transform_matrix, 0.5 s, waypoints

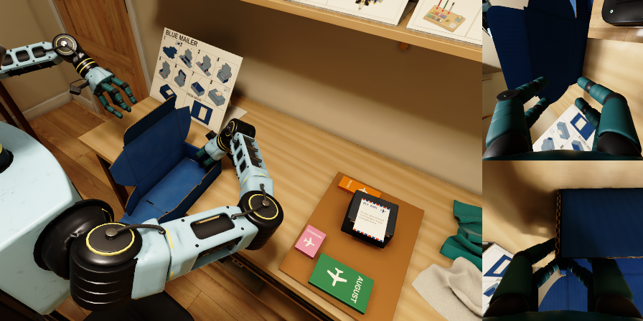R 526 15 50, -5 64 -77, -100 -8 0, 3, tips 19 -9 130, 19 10 130, -19 10 130, -19 -9 130. L 418 222 224, 9 -76 -64, -8 64 -77, 41, tips 18 29 132, 19 -28 131, -19 -28 131, -19 28 131. Base. Camera 41 -485 743, 57 40 -72, 59 -81 2
right matrix: 0.065 -0.997 -0.050 0.526 -0.764 -0.082 0.640 0.015 -0.642 -0.003 -0.766 0.050; gripper: 0.003; thumb: 0.019 -0.009 0.130; index: 0.019 0.010 0.130; middle: -0.019 0.010 0.130; ring: -0.019 -0.009 0.130
left matrix: -0.992 -0.082 0.093 0.418 -0.124 0.638 -0.760 0.222 0.003 -0.766 -0.643 0.224; gripper: 0.041; thumb: 0.018 0.029 0.132; index: 0.019 -0.028 0.131; middle: -0.019 -0.028 0.131; ring: -0.019 0.028 0.131
base: 0.000 0.000 0.000

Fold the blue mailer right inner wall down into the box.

right matrix: -0.180 -0.972 0.151 0.543 -0.742 0.236 0.627 -0.024 -0.645 0.001 -0.764 0.051; gripper: 0.000; thumb: 0.019 0.008 0.121; index: 0.019 -0.019 0.112; middle: -0.019 -0.015 0.116; ring: -0.019 0.014 0.117
left matrix: -0.983 0.170 0.072 0.427 0.056 0.647 -0.761 0.265 -0.175 -0.744 -0.645 0.207; gripper: 0.112; thumb: 0.018 0.066 0.131; index: 0.019 -0.066 0.131; middle: -0.019 -0.066 0.131; ring: -0.019 0.066 0.132
